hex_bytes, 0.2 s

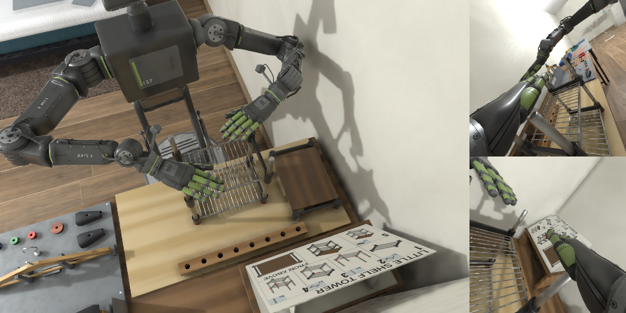R -117 886 377, 44 89 -15, 84 -46 -29, 28, tips 56 104 75, 26 140 101, 4 154 102, -17 142 101, -40 122 85. L 18 890 575, -35 88 -32, 66 47 59, 29, tips 56 -104 74, 27 -144 97, 4 -153 102, -17 -145 97, -40 -122 85. Base. Camera 1208, -1 88 47, 100 1 0

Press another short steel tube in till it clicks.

9D66F572F8068856FDB4880080080080080080080080080080080080080080080089C88288D800800800B18800800800800800800800800800800800800800800800800800800
